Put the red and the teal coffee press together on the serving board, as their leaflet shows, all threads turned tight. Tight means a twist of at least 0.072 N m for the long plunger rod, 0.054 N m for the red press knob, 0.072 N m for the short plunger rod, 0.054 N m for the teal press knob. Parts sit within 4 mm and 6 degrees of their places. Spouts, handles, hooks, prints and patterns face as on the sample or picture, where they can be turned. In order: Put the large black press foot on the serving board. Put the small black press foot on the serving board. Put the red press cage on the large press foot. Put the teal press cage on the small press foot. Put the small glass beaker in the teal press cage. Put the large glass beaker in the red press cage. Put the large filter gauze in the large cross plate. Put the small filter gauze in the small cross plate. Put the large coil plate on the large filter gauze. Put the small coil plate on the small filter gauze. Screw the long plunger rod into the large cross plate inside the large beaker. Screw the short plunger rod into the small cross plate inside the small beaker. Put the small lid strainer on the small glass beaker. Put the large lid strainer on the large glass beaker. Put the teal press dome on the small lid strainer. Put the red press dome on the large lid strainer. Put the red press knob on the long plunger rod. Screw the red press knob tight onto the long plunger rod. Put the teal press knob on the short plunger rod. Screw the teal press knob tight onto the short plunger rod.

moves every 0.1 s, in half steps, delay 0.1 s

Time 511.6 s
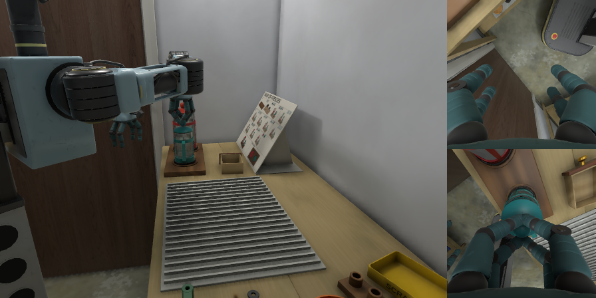C518 R461561522500600501590500456000t518497630i519506631m481505631r481495630e476514447 L406581521500600500456500410080t519548631i519452631m481452631r481548631e331524534

R500506496500648500500
R501506497500648500500
R503506496500650500500
R501506497500650500500
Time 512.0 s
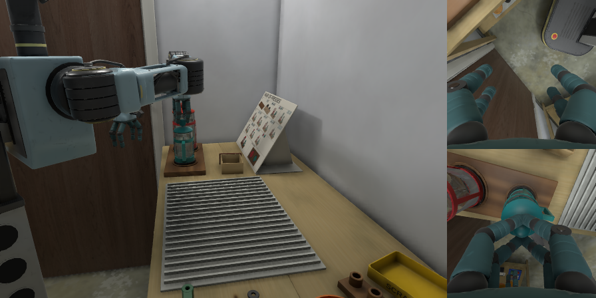C518 R461561522500600501523501403000t518497630i519506631m481505631r481495630e476514447 L406581521500600500456500410080t519548631i519452631m481452631r481548631e331524534

R501506497500650500500
R501506497500650500500
R503506496500650500500
R503506496500650500500
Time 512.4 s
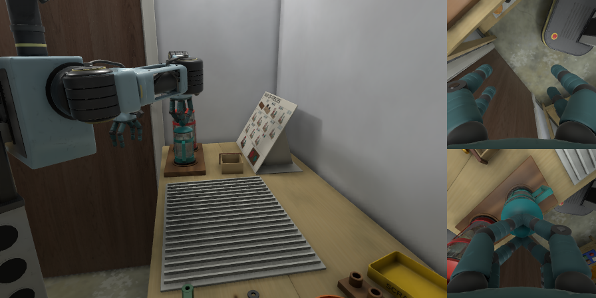C518 R461561522501600500439501421000t518497630i519506631m481505631r481495630e476514447 L406581521500600500456500410080t519548631i519452631m481452631r481548631e331524534

R501506497500650500500
R500506496500650500500
R500506496501650502500
R501506497501650502500
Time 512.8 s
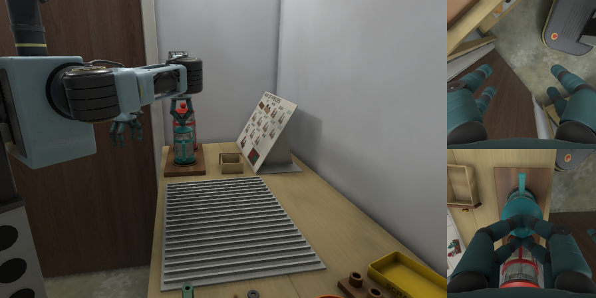C518 R461561522501600500400501498000t518497630i519506631m481505631r481495630e476514447 L406581521500600500456500410080t519548631i519452631m481452631r481548631e331524534

R501506497501650502500e497512506
R501506497498640501500
R501506497498600501500
hold
